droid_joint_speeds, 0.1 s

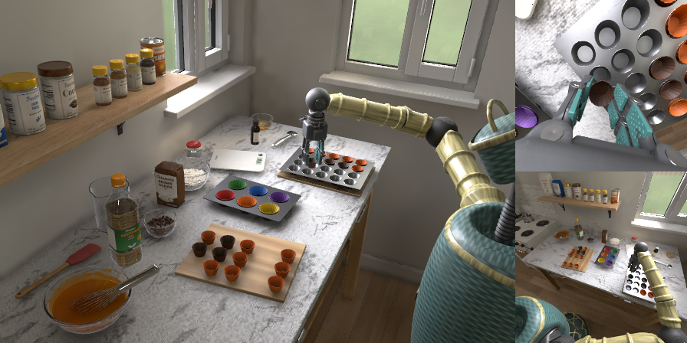R joints 107 56 89 96 102 103 -98, 752 -357 98, 0 1 -100, -66 -75 0, 38. Torso joints 435. Base. Camera 18 1096 913, 49 -73 -48, -82 -57 4

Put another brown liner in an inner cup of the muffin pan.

[-0.06, 0.13, 0.01, -0.42, -0.17, 0.05, -0.57, 0.67, 0.012, 0.000, 0.000, 0.00]
